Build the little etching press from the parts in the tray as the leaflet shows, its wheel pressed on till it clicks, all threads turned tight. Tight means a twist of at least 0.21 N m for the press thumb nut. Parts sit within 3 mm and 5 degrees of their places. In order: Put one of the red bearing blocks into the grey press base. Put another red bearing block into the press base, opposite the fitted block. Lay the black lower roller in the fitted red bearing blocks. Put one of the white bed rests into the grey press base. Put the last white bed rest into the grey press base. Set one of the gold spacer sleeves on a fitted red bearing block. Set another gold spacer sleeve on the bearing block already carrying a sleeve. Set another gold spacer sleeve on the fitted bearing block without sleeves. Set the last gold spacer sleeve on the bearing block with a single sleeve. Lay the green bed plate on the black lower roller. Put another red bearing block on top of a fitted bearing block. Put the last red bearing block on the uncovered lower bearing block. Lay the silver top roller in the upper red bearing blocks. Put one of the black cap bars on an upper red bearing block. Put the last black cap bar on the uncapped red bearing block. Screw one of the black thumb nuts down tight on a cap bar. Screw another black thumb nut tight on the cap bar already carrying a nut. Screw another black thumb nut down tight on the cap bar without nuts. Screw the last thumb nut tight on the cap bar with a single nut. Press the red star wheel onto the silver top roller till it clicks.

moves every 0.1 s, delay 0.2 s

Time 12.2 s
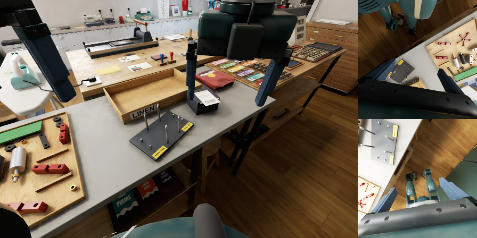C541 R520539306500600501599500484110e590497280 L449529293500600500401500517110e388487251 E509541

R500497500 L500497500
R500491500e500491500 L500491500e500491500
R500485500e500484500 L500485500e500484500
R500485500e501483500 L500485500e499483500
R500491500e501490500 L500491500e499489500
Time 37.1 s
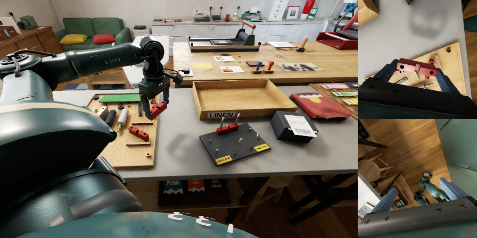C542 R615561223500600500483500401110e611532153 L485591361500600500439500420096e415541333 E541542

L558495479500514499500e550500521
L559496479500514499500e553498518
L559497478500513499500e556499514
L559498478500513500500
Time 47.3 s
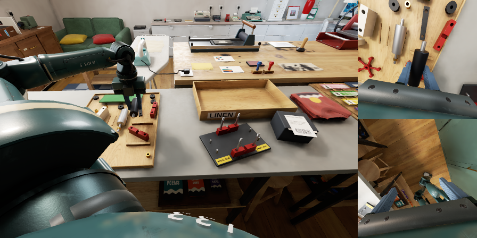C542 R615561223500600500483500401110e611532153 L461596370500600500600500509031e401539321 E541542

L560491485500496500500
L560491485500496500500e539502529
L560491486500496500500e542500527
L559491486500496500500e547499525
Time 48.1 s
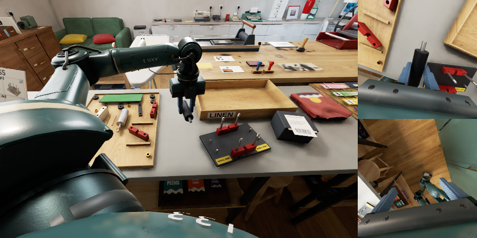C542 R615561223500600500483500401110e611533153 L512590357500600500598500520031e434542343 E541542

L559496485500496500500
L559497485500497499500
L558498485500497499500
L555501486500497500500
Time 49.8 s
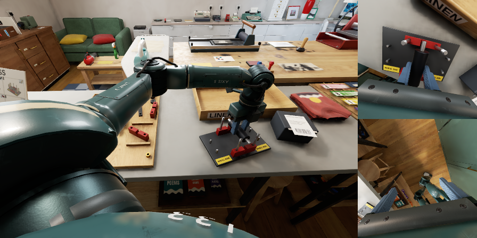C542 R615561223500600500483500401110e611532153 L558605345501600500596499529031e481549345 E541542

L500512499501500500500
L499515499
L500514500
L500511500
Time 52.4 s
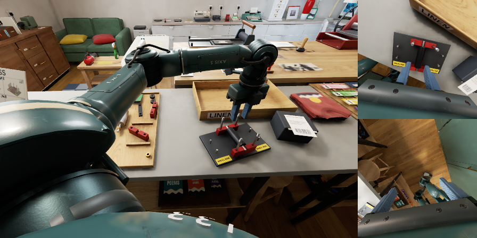C542 R615561223500600500483500401110e611532153 L552587347501600501596498528034e476541347 E541542

L441503515499506501500
L442505515500506501500
L443507516500506500500
L443509515500505500500
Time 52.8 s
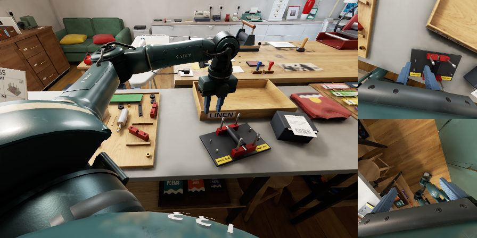C542 R615561223500600500483500401110e611532153 L528586353500600500598500520034e453542348 E541542

L443510515500505501500
L443511515500506501500
L443511515500506500500
L442511515500505500500
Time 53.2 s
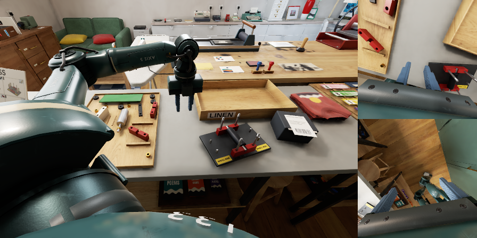C542 R615561223500600500483500401110e611532153 L504589360500600500599500511034e430543342 E541542

L443510515500505500500
L443510515500506501500
L443510515500506501500
L442511514500505500500
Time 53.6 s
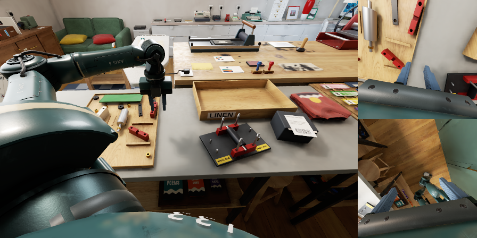C542 R615561223500600500483500401110e611532153 L479594367501600500600499503034e412542331 E541542

L442511514500505500500
L443510514500506500500
L443510514500506501500e486498483
L443510514500506501500e489500486
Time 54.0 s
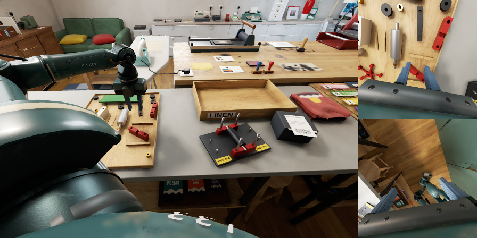C542 R615561223500600500483500401110e611532153 L455599374501600500600499495034e401539321 E541542

L444510514500506500500e492500489
L445510514500506500500
L450510513500505500500
L460507510500504500500
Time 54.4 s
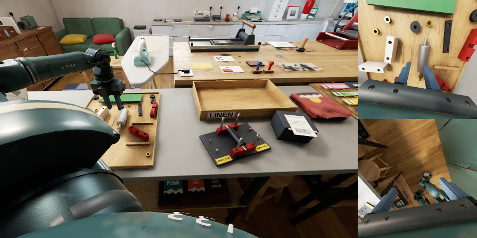C542 R615561223500600500483500401110e611532153 L430603381500600500599500486034e396538314 E541542

L474504506
L488502503501501501500
hold
hold
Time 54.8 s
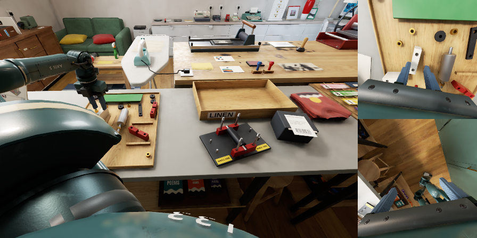C542 R615561223500600500483500401110e611532153 L413607385501600499598499481034e396538313 E541542

L501512500500500500500
L500522501500500499500
L500522501
L500515500
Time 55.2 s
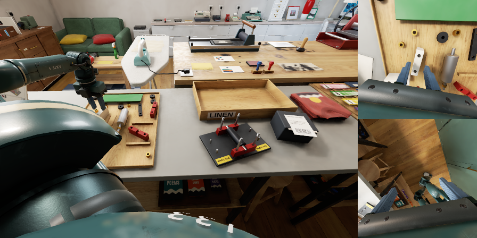C542 R615561223500600500483500401110e611532153 L412609386500600500598500480034e396538314 E541542

L501508500
hold
L500500500
L499500500500500500480
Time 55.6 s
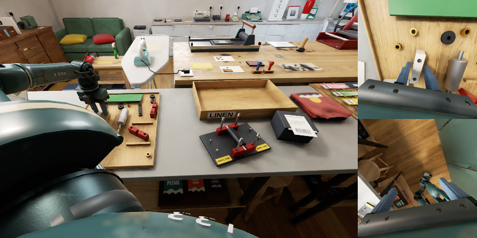C542 R615561223500600500483500401110e611532153 L413616386501600500598499480034e397538315 E541542

hold
L500500500
hold
hold
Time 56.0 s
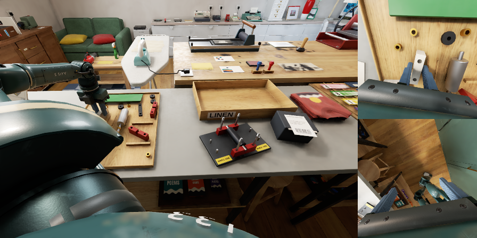C542 R615561223500600500483500401110e611532153 L412616386501600500598499480022e397538315 E541542

hold
L500500500500500500493
L500500500500500500504
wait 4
L501484500
L502468499
L509457498500499500500
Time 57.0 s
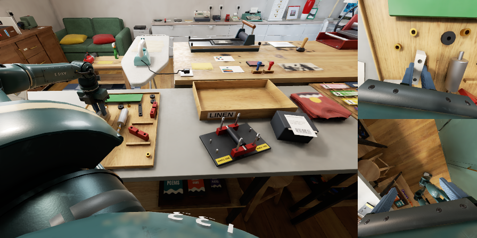C542 R615561223500600500483500401110e611532153 L413616386501600500598499480019e397538315 E541542

L519456496500498500500e496501495
L536469494500497500500
L551485492499496500500
L559493490499495500500
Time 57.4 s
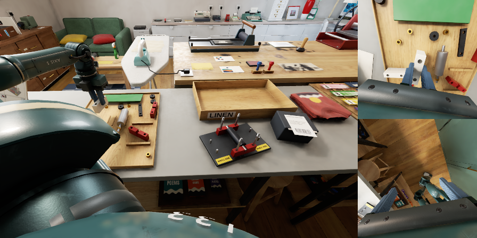C542 R615561223500600500483500401110e611532153 L418598385501600501598499482019e395537312 E541542

L561495490500495500500
L560495490500495500500
L560495490500495500500
L560495489500495500500
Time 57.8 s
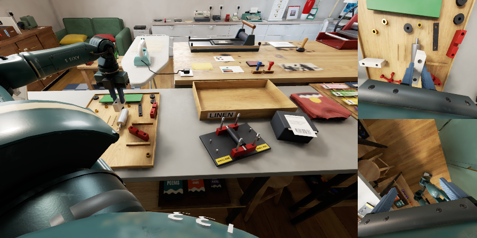C542 R615561223500600500483500401110e611532153 L443594380500600500599500489019e398538317 E541542

L560495489500495500500
L559495490500495500500
L560494490500495499500
L560494490500494499500e536502527
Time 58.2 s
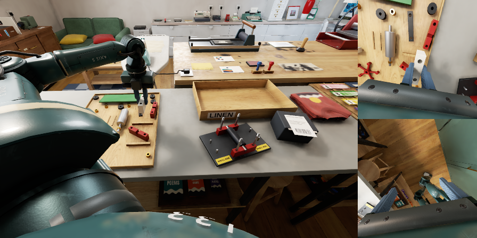C542 R615561223500600500483500401110e611532153 L469592375500600500600500496019e407540327 E541542

L560494489500494500500e540499526
L560495489500495500500
L559495489500495500500
L559495489500495500500
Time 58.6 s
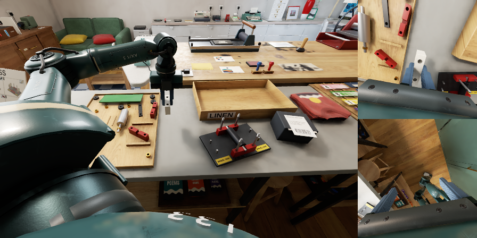C542 R615561223500600500483500401110e611532153 L494590369500600500600500505019e423542338 E541542

L559495489500495500500
L560496489500495500500
L560497489500495499500
L560498489500495499500
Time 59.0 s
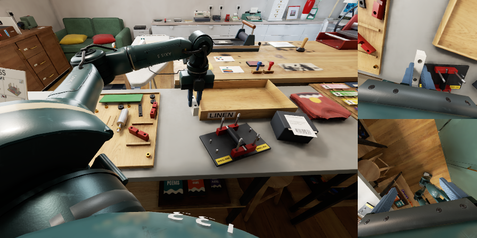C542 R615561223500600500483500401110e611532153 L520587364499600500599501512019e444543346 E541542

L559499489500495500500
L559500489500495500500
L559501489500495500500
L559501489501495499500
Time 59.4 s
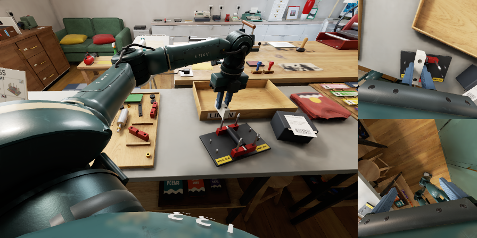C542 R615561223500600500483500401110e611532153 L545586359499600500598501520019e469543348 E541542

L558501489501495499500
L554504490500496499500
L547511491500497500500
L528526495501498500500
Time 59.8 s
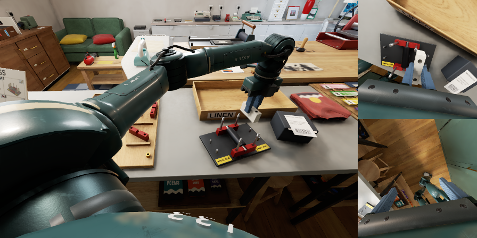C542 R615561223500600500483500401110e611532153 L571587354499600500596501527019e494541340 E541542

L509538499
L499538502
L498530502
L499517500
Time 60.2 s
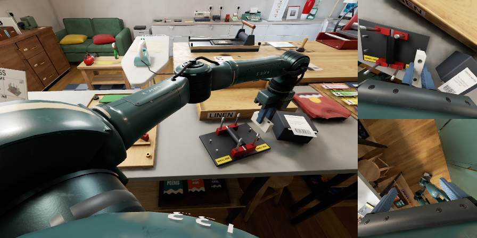C542 R615561223500600500483500401110e611532153 L581599352499600500596501529019e509545331 E541542

hold
hold
hold
hold
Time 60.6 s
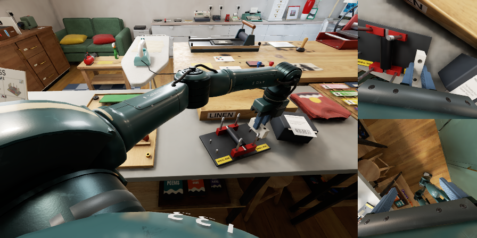C542 R615561223500600500483500401110e611532153 L581605352500600500596500529019e508549331 E541542

L500504502500500499500
L500508504500500498500
L500510503
L501509501500500499500
L501510500
